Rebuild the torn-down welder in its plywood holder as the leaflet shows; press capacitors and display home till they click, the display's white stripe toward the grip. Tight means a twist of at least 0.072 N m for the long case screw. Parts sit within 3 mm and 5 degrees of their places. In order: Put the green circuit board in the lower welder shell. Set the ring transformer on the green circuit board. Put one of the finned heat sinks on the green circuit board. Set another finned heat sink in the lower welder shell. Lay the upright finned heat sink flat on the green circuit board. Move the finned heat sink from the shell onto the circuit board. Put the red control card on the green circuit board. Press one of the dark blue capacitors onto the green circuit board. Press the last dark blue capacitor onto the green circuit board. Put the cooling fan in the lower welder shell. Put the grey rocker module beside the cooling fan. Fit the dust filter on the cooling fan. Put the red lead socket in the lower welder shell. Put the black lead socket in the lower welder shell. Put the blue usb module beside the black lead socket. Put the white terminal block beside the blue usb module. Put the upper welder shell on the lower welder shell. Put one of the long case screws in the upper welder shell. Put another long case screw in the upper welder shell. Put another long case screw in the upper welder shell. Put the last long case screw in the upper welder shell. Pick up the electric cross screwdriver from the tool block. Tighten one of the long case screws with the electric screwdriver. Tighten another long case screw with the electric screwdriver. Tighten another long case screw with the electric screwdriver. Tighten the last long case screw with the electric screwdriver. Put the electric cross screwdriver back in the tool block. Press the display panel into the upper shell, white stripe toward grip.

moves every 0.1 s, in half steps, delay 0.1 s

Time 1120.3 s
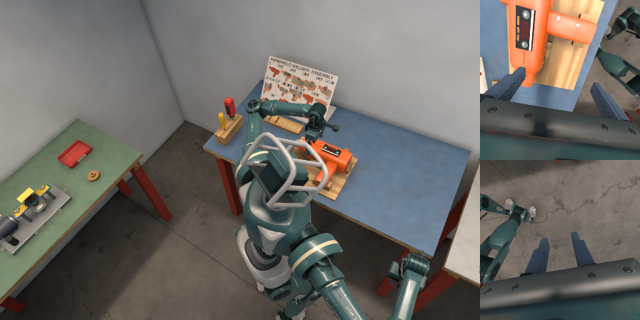C553 R603829343499600501585501448038e562777280 L548809497500600499443499418110e484776530

done
